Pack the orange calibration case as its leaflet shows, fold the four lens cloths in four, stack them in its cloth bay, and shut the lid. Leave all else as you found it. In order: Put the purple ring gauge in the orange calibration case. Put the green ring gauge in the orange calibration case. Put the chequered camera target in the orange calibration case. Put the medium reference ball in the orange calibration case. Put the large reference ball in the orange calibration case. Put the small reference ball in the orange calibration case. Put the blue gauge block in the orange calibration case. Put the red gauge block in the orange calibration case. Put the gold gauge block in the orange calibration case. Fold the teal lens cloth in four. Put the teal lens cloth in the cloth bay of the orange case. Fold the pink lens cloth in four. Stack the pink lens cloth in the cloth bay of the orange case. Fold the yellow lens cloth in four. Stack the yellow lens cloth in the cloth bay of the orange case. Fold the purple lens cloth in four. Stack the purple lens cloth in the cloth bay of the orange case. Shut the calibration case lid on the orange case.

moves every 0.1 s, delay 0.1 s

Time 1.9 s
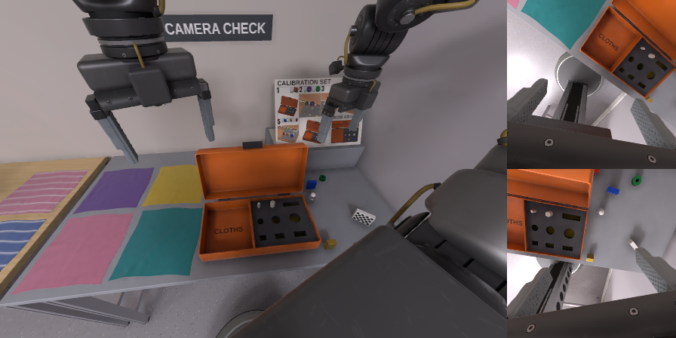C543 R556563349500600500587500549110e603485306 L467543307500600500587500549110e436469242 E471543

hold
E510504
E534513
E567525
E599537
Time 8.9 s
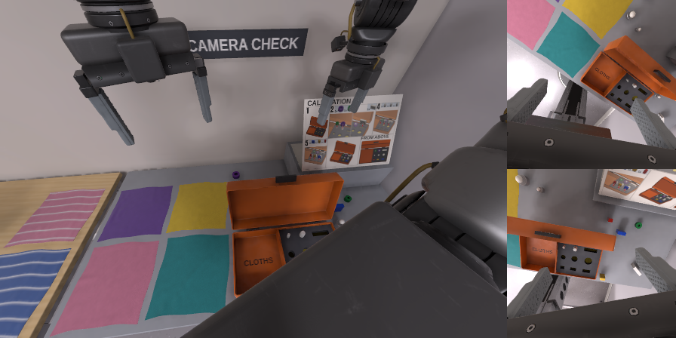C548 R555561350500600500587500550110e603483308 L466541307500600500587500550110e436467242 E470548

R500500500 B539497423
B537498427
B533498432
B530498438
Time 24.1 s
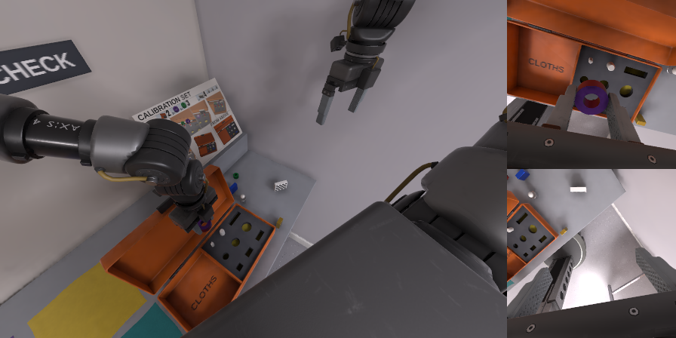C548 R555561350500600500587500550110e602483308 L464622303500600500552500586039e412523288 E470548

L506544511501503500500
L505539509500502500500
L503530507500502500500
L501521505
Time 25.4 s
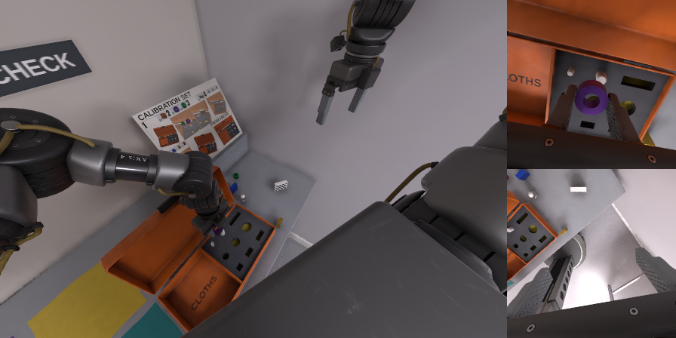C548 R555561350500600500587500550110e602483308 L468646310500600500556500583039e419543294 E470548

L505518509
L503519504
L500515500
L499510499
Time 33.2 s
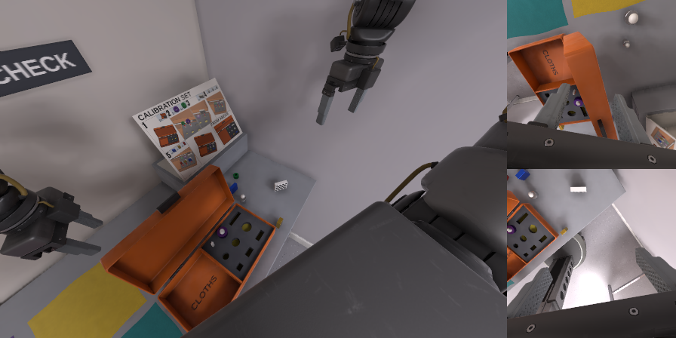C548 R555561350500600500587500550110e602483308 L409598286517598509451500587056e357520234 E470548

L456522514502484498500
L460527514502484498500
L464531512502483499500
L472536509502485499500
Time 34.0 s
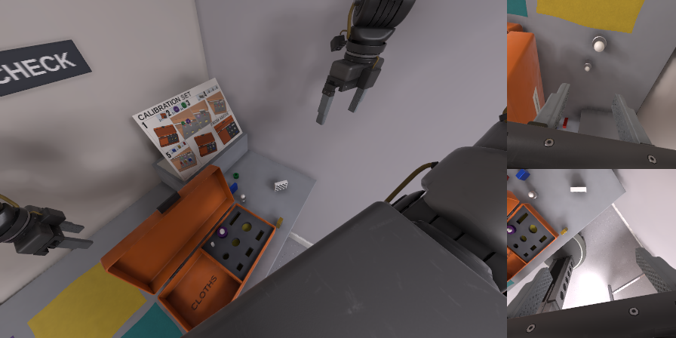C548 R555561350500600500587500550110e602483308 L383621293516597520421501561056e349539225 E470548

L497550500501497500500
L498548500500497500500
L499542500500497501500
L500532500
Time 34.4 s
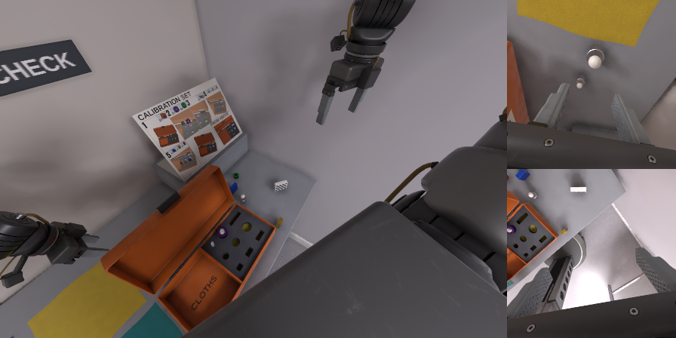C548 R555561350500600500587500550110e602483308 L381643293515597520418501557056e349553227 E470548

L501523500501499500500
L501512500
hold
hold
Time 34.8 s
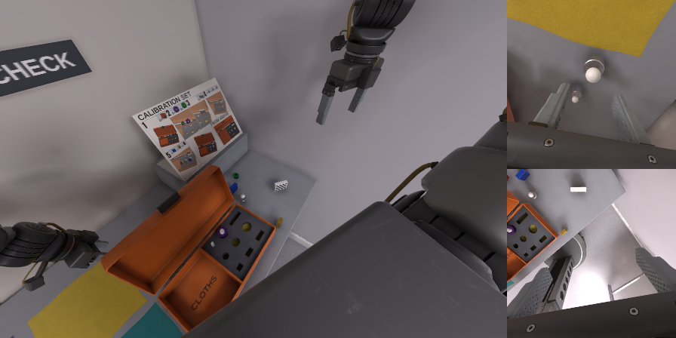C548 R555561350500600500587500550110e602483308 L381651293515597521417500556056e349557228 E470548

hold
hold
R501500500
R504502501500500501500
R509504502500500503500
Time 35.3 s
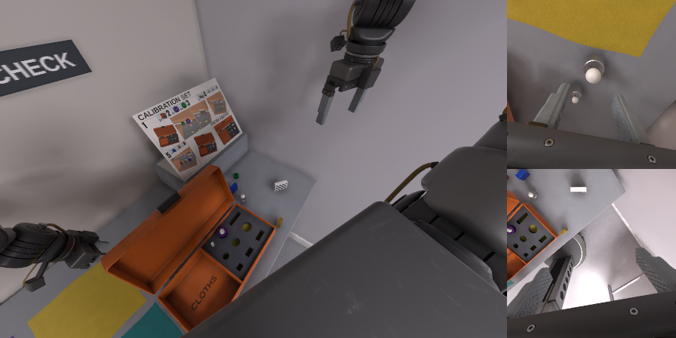C548 R555561350500600500587500550110e603483308 L381651293515597521417500556056e349557228 E470548

R514507503500500504500
R519509503500500505500e522514495
R523514503499499506500e525518494
R524518503499499508500e530524494 L500500500
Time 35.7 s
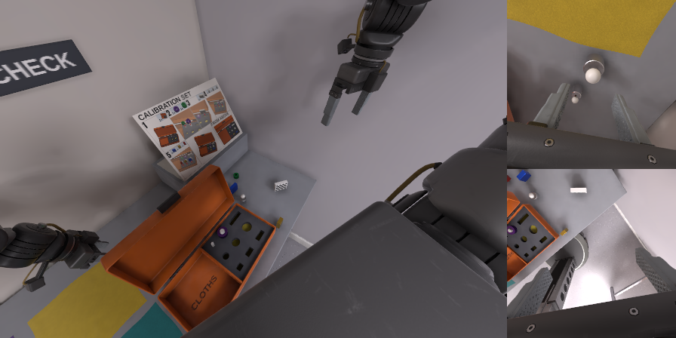C548 R560563351495600500587504550110e609487307 L382651293515597521417500556056e349557228 E470548

R525524502499498509500e533531495
R524529501499497510500e535537496
R522536499498495510500e534543499
R517543498497493511500e532549502
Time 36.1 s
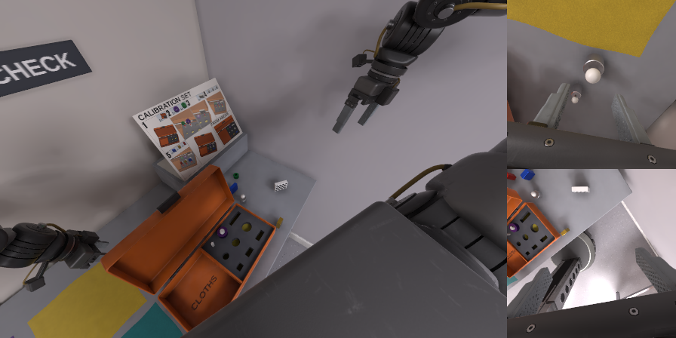C548 R570574352481598497583517552110e625503305 L381651293515597522417500556056e349557228 E470548

R509549496497490512500e529555505
R500554494497488513500e525560508
R490557492498485513500e518564513
R480559491498483513500e510566519
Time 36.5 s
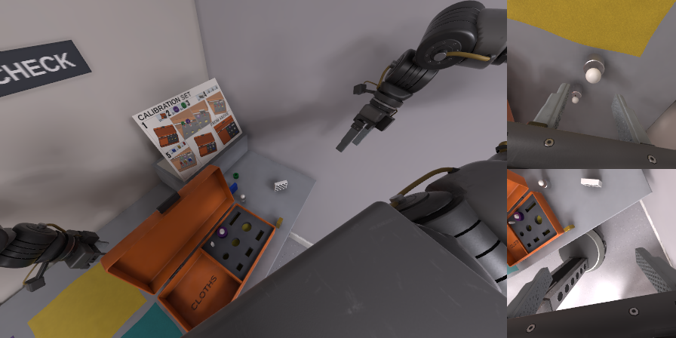C548 R573590351468594491573531561110e633520306 L381651293515597521417500556056e349557228 E470548

R470556494496488512500e503565524
R459552499494495511500e494564530
R450547502493499508500
R444542503493498506500e474554540
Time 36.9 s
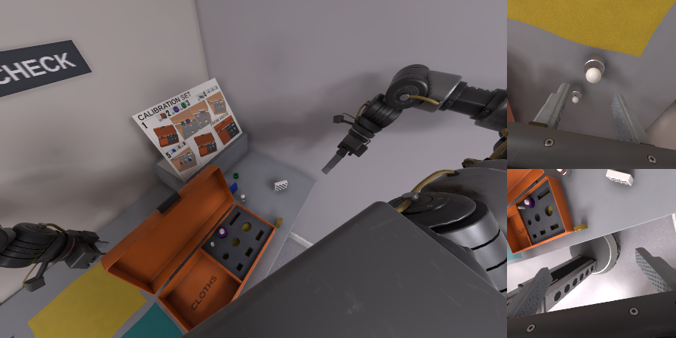C548 R562612349454587480556546569110e634545315 L381651293515597522417500556056e349557228 E470548

R439538501494495503500e464547543
R436532500496493501500e456536546
R437527499498491498500e450524546
R440522498500490496500e446514544
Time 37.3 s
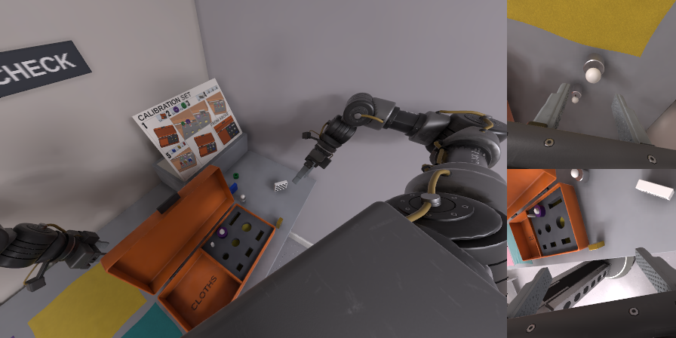C548 R537629349452582469549554568110e616566336 L381651293515597521417500556056e349557227 E470548

R445518500503489494500e443502542
R452514501505489492500e442493538
R458510504508489490500e441486534
R465506507510490489500e442480529
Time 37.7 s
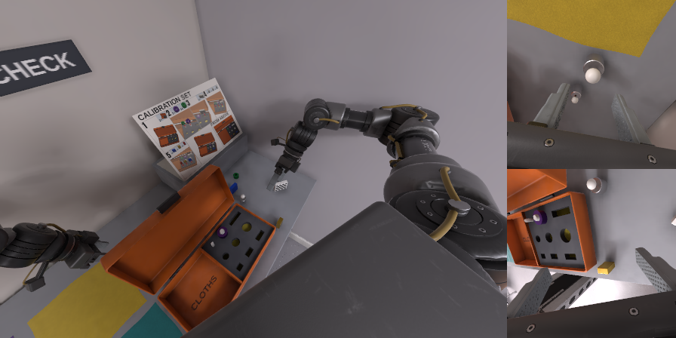C548 R518635349462586466543549576110e599566348 L381651293515597521417500556056e349557228 E470548

R471503511511491489500e445475524
R477500514512492489500e449471518
R483498517513493489500e453468513
R487495519513494490500e459469509
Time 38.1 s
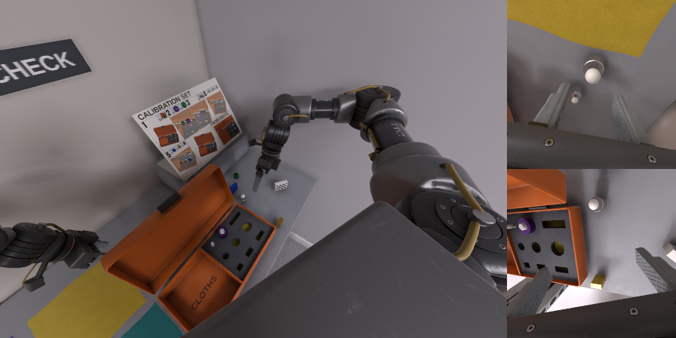C548 R506637353479594474539532586110e578557358 L381651293515597521417500556056e349557228 E470548

R491494520513495491500e464470505
R493492519512496492500e467473502
R495491518511496493500e474476501
R498492515509497494500e480482500
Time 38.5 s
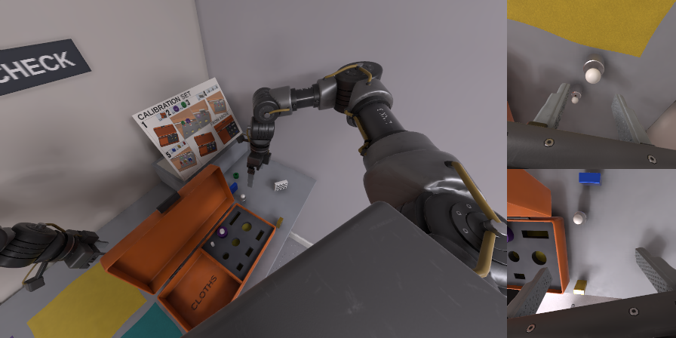C548 R502634361493599490535512593110e563545360 L381650293515597521417500556056e349557227 E470548

R499493512507498496500e484485499
R500496507504499497500
R500497504
hold
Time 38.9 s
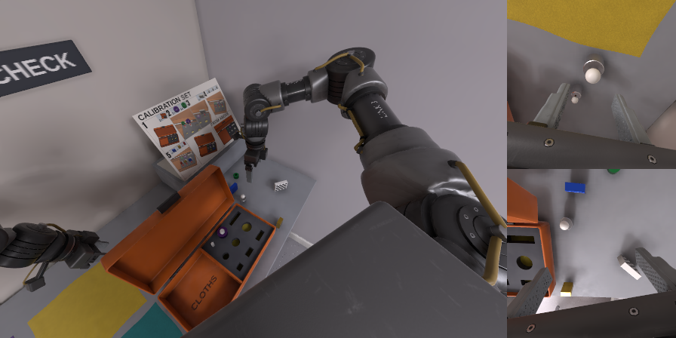C548 R501632366500600499533501595110e557540360 L381651293515597521417500556056e349557228 E470548

R500500500501500500500
R500500500
hold
R499500501500500500494
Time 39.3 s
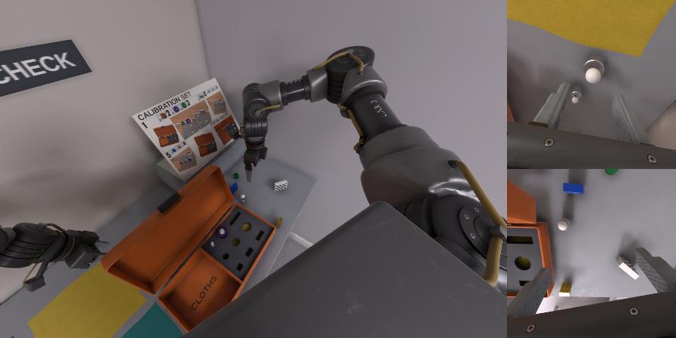C548 R501632366500600500532500595110e557539360 L381651293515597521417500556056e349557228 E470548

R494502506500501500500
R489504514500502500481
R482508523500503500500
R477512529500503500486
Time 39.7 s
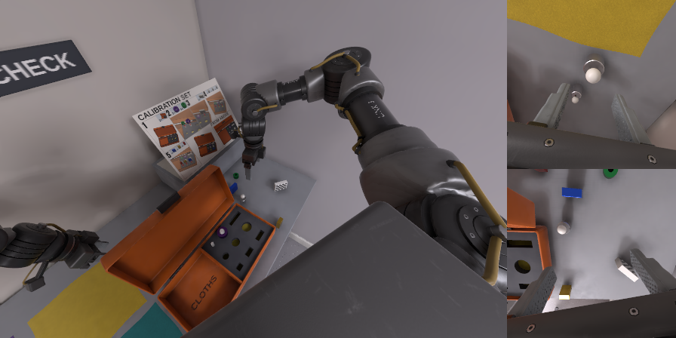C548 R498633370500600500534500594091e552541361 L381651293515597522417500556056e349557228 E470548

R475516531500504500500
R474519531500504500488
R476522528500504500500e464516497
R477525526501503500493e461518494
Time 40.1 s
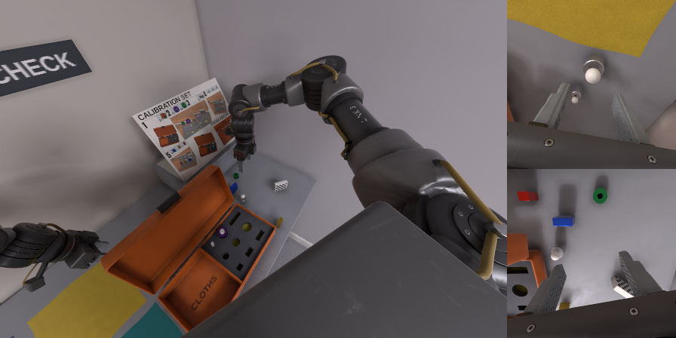C548 R490638380500600499538501592066e542545360 L381651293515597521417500556056e349557228 E470548

R478529524
R480532521501500500494
R483532518
R486530515
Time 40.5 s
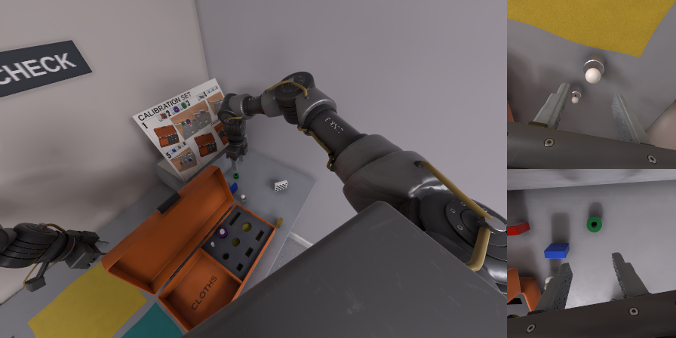C548 R481649390500600499541500591053e527554358 L381651293515597522417500556056e349557228 E470548

R490524510
R494517506
R497508503
R499503501500500500497
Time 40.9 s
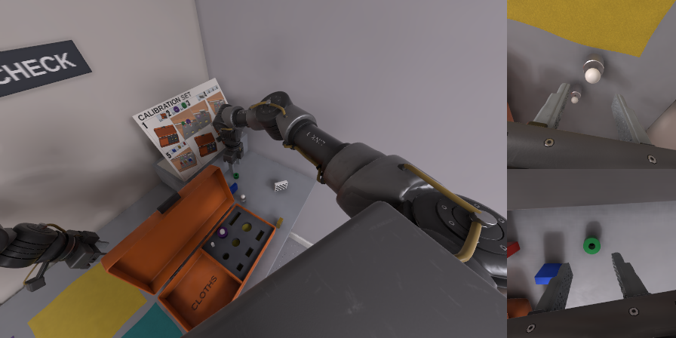C548 R477659394500600500540500592053e516563353 L381651293515597521417500556056e349557228 E470548

hold
R501500500
hold
hold
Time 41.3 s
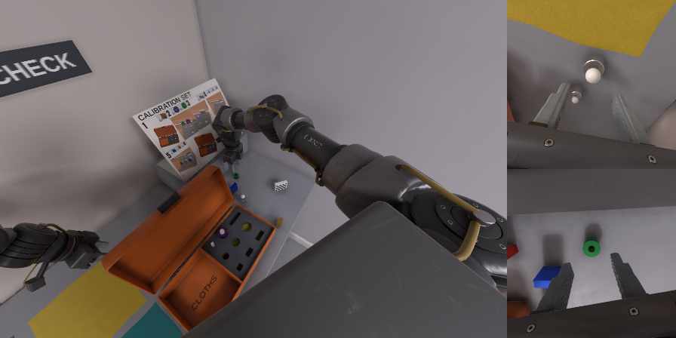C548 R477660394500600500540500592050e515564352 L381651293515597521417500556056e349557228 E470548

hold
hold
R500504500
R500509500
R500516500
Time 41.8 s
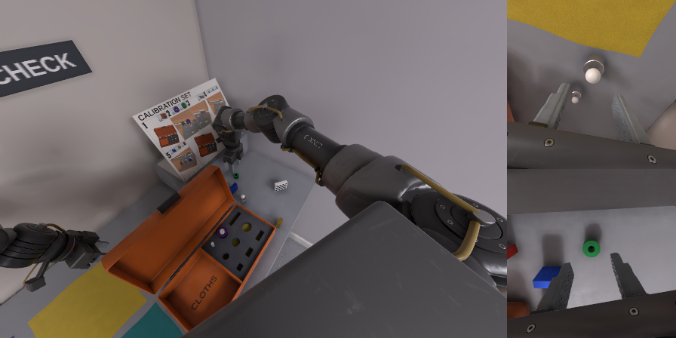C548 R477661394500600500540500592050e515565352 L381651293515597521417500556056e349557228 E470548

R500520500
R500523499501501501500
R501523500
R501522500
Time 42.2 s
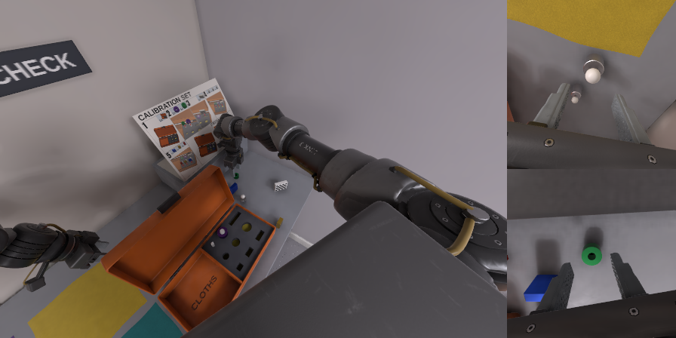C548 R477668394500600500541500591050e513571350 L381651293515597521417500556056e349557228 E470548

R500519500
R500515500e491515493
R499510500e495509495
R500505500e497505498
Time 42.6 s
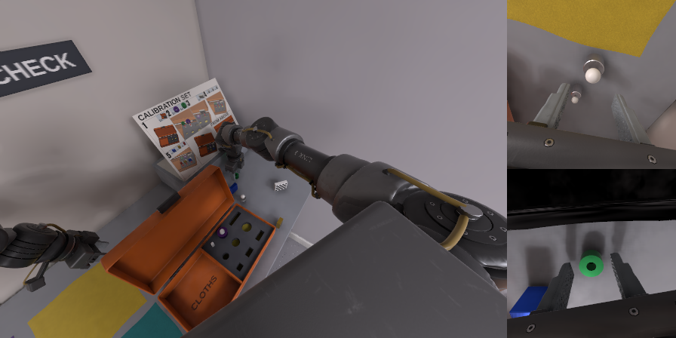C548 R477675394500600500541500591050e510577347 L381651293515597521417500556056e349557228 E470548

Re499502499
hold
hold
hold
R500500500500500500460
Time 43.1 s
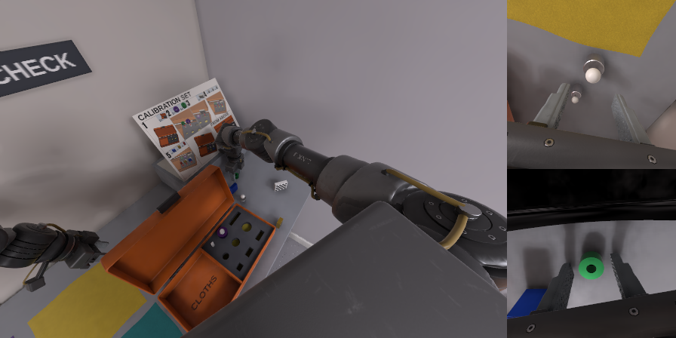C548 R477676394500600501541500591050e509579346 L381651293515597521417500556056e349557228 E470548

R500500500500500500460
R500500500500500500460
R500500500500500500467
hold
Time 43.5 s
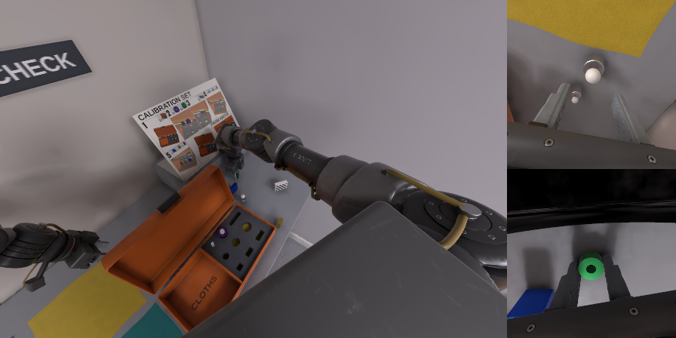C548 R477676394500600501541500591029e509579346 L381651293515597521417500556056e349557228 E470548

hold
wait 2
R500491500
R501480500
R502465499
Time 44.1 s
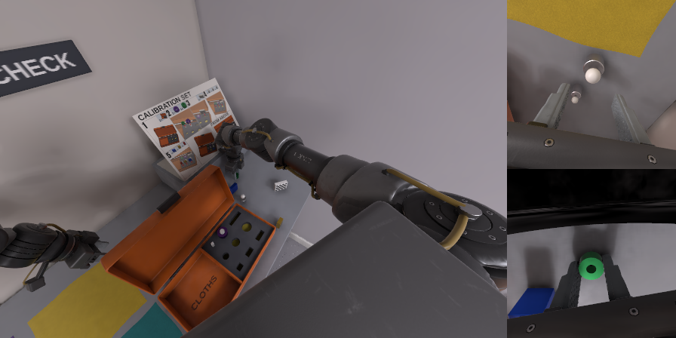C548 R477674394500600501541499591029e510578347 L381651293515597521417500556056e349557228 E470548

R504458496499499500500e524460520
R508454493499498500500e529456520
R513457487499496499500
R520464479499495500500
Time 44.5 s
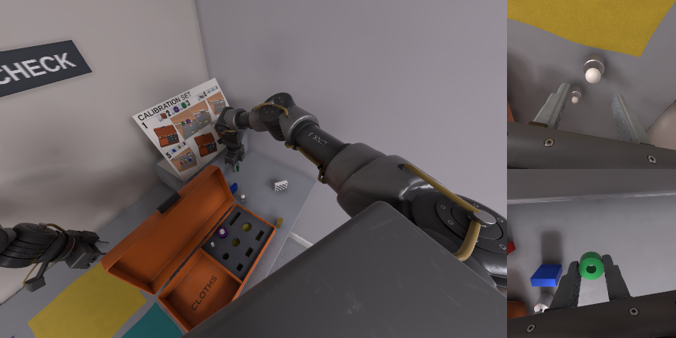C548 R479659393500600501540500592029e519564354 L381651293515597521417500556056e349557228 E470548

R526473472499495500500
R530480467499495500500
R530485464499495500500
R529488461499495499500e539485505
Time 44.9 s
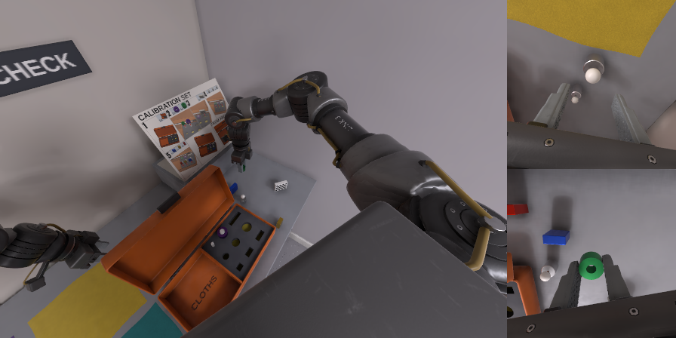C548 R488648382500600501533500594029e537553360 L381651293515597521417500556056e349557228 E470548

R525489459499495500500
R519491456499494499500
R511493454499493500500
R504496452499493499500
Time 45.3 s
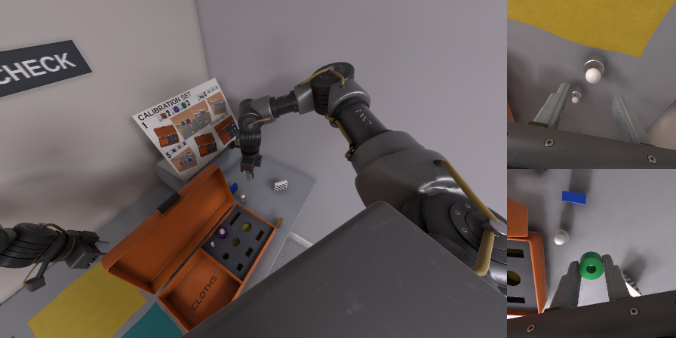C548 R497644366500600501526500597029e551548361 L381651293515597521417500556056e349557228 E470548

R499497451499494500500
R494498451499495500500e486498499
R491498451499495500500
R488498453500495499500
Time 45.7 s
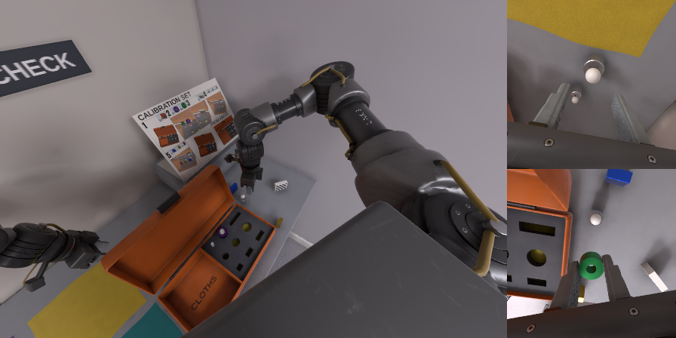C548 R496643347500600500518500598029e550547361 L381651293515597521417500556056e349557228 E470548

R484498454500494500500
R480499456500494500500
R477500457499494500500
R474503459499495500500
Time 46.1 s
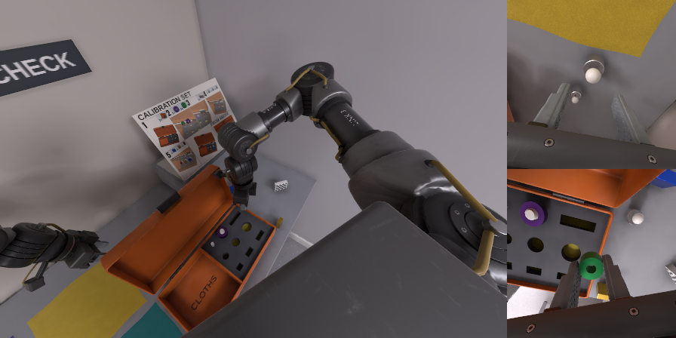C548 R490642330500600500511500599029e538547360 L381651293515597521417500556056e349557228 E470548

R472505461500495500500e451504486
R470508462500495500500
R470509464500495500500
R471510467499495500500
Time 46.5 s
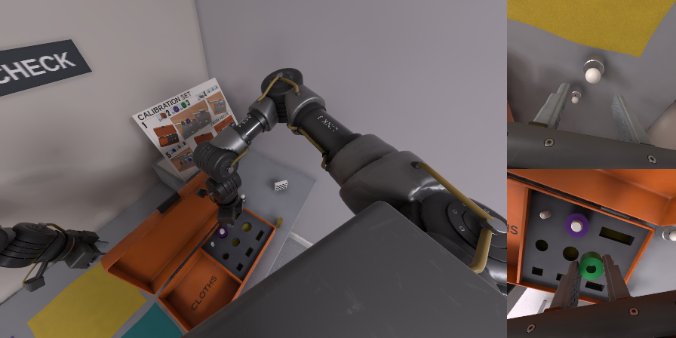C548 R479644315500600500504500600029e519549355 L381651293515597521417500556056e349557228 E470548

R472509472500496500500
R478507480500497500500
R485506487
R492503494500499501500
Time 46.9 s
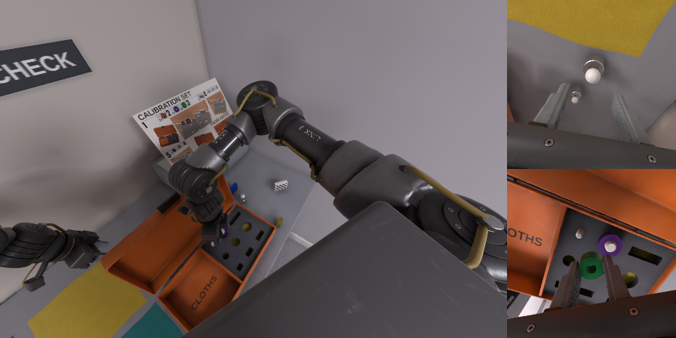C548 R469648305501600500499500600029e504554348 L381651293515597521417500556056e349557228 E470548

hold
hold
hold
hold
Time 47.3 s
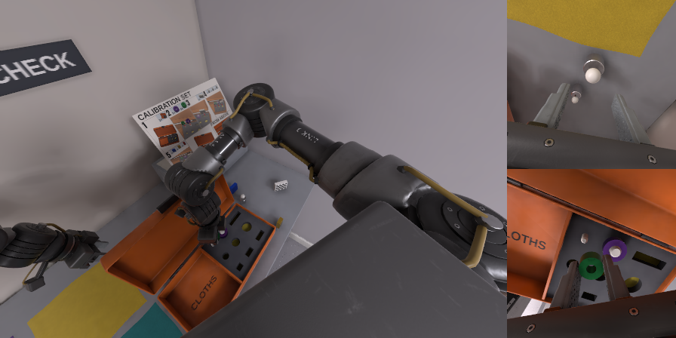C548 R467648304500600500498500600029e502555346 L381651293515597521417500556056e349557228 E470548

hold
R497501499
R494503498
R489506496
R488509495
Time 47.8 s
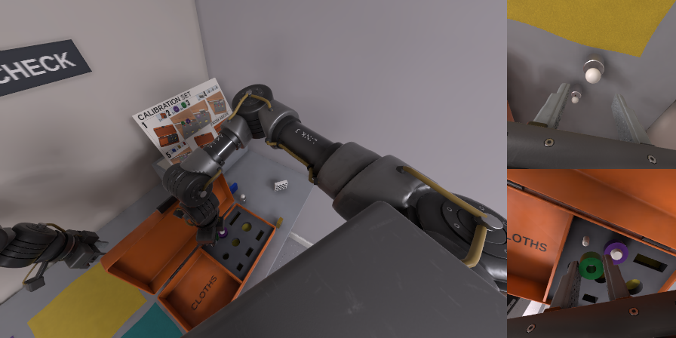C548 R466649303500600500498500600029e501555346 L381651293515597521417500556056e349557228 E470548

R490512496
R495513498
R499512500
R500509500500500500500
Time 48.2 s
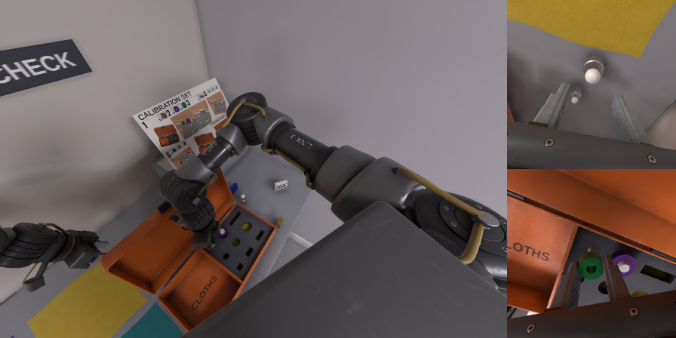C548 R463654302500600500498500600029e499559344 L382651293515597521417500556056e349557228 E470548

hold
R500501500
hold
hold
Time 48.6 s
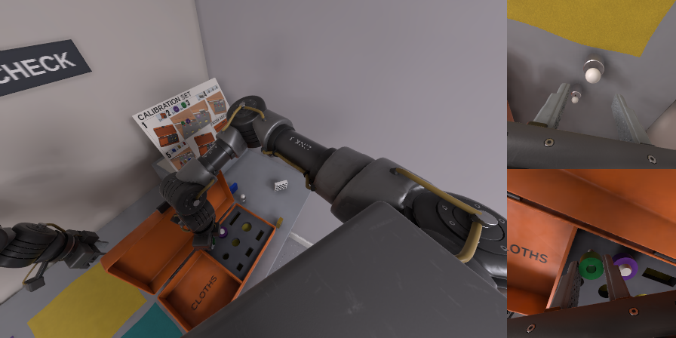C548 R462655302500600500498500600029e498561343 L381651293515597521417500556056e349557228 E470548

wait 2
R501502500
R500504500e499501499
R500506500e499502499
R500506500e499502499
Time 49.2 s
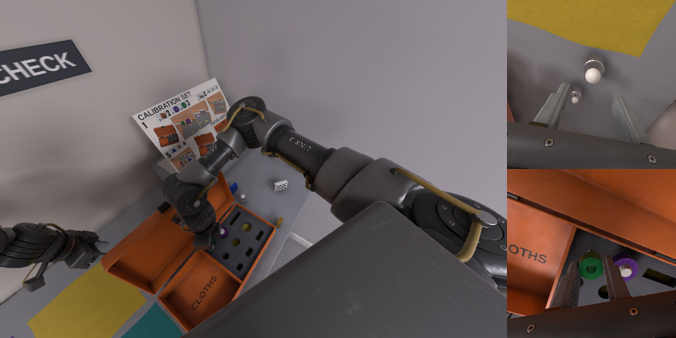C548 R462657302500600500498500600029e498561343 L381651293515597521417500556056e349557228 E470548

R501506500
R500505500
R500506500
R500506500
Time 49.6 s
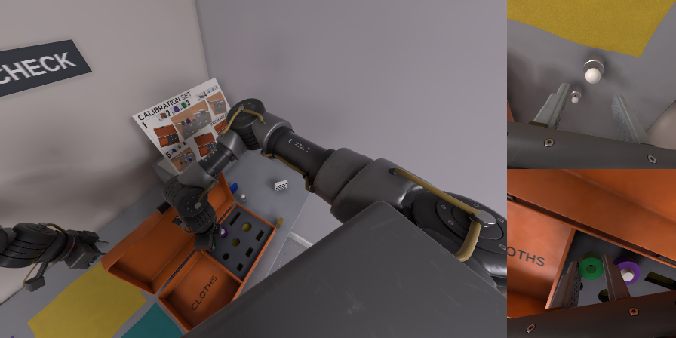C548 R462659302500600500498500600029e498562343 L381651293515597521417500556056e349557228 E470548

R501506500
R500505500
R500505500
R500505500
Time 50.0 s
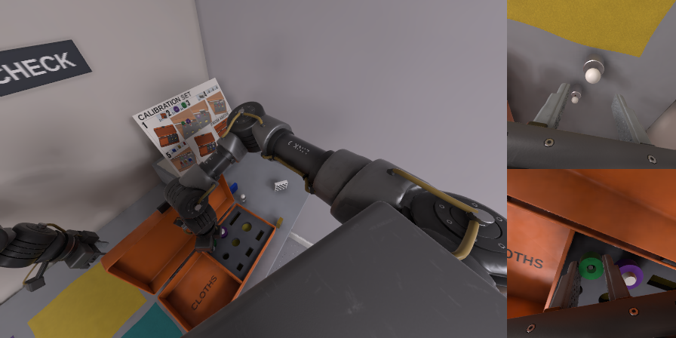C548 R462661302500600500498500600029e498564343 L381651293515597521417500556056e349557228 E470548

R500506500
R500506500
R500506500
R501505500
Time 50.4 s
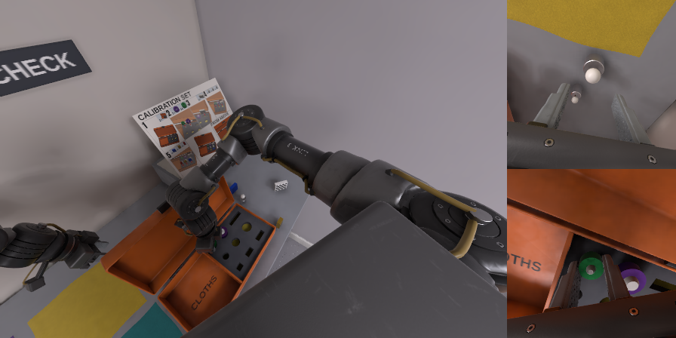C548 R462664302500600500498500600029e498566342 L381651293515597521417500556056e349557228 E470548

hold
R501500500
hold
R500500500
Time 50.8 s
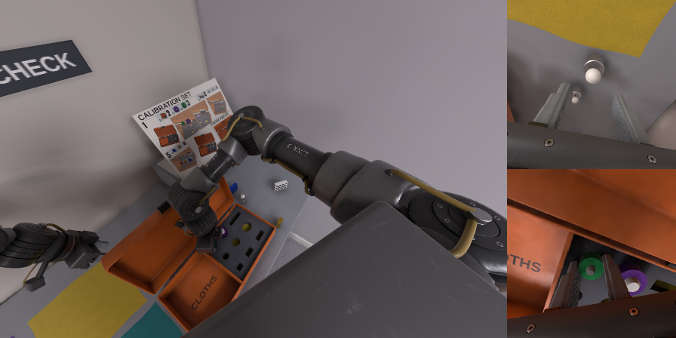C548 R462664302500600500498500600029e498567343 L381651293515597522417500556056e349557228 E470548

hold
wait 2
R501500500500500500510
R501500500500500500506
hold
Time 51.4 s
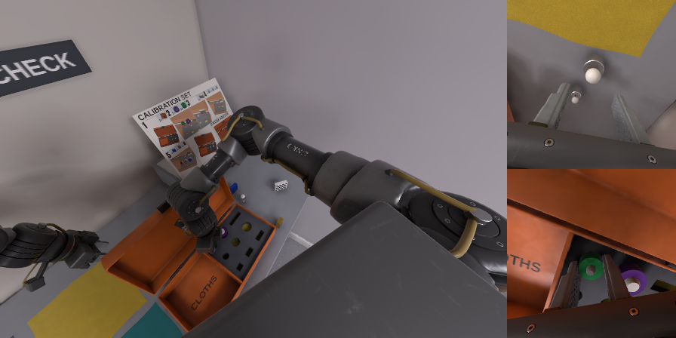C548 R462664302500600500498500600033e498567342 L381651293515597521417500556056e349557228 E470548

hold
R500495500
R500486500
R501474500
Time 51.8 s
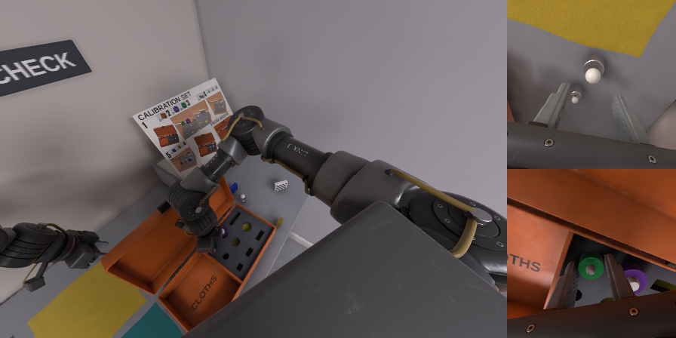C548 R463663302500600500498500600035e498566343 L381651293515597521417500556056e349557228 E470548

R503463501500499500500
R505466502
R503480502500499500500
hold
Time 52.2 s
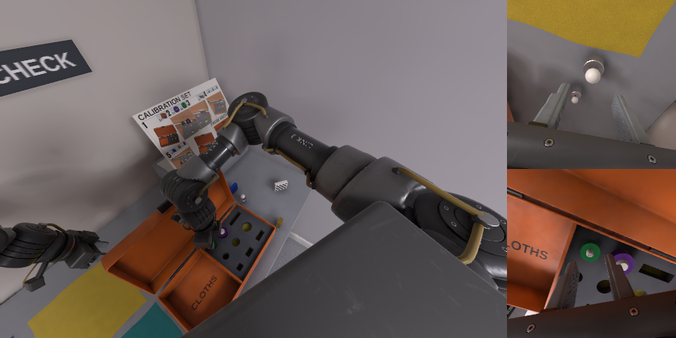C548 R463652303500600500497500600035e499558344 L381651293515597521417500556056e349557228 E470548

R500500500
R500500500
R503499501500500500503
R515493507500499500500e510486508
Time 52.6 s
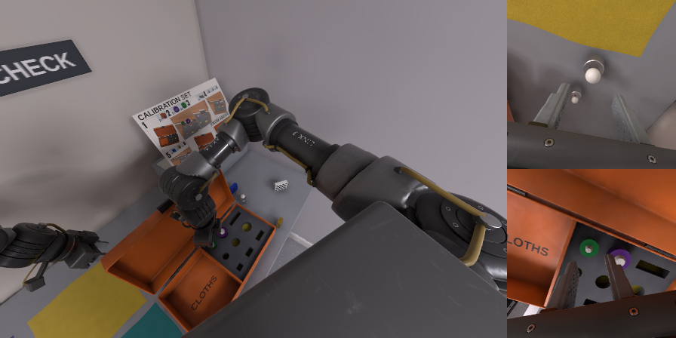C548 R464650303500600500497500600035e500557344 L381651293515597521417500556056e349557227 E470548

R529486514500498500505e520473512
R538484521500497500500e532471519
R541488524500497500500e539480521
R539492528500497500500
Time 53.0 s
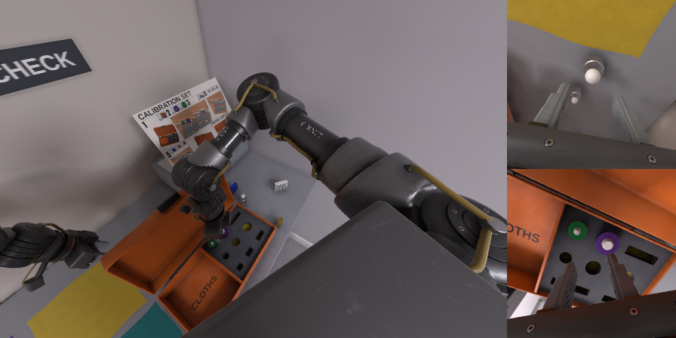C548 R473646308500600500495500600040e507549349 L382650293515597521417500556056e349557228 E470548

R537495531500496500500
R534496533499496499500
R534496534500496499500
R533497535500496500500
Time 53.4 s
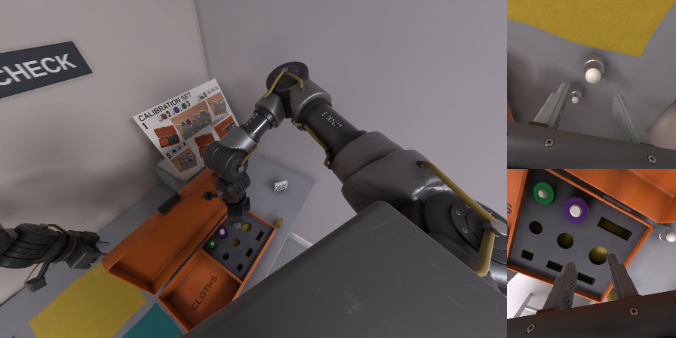C548 R487644319500600500490500599040e525546357 L381652293515597521417500556056e349558228 E470548

R533497536500496500500
R532498536500497500500
R532498536500497500500e549494503
R532499537500496500500
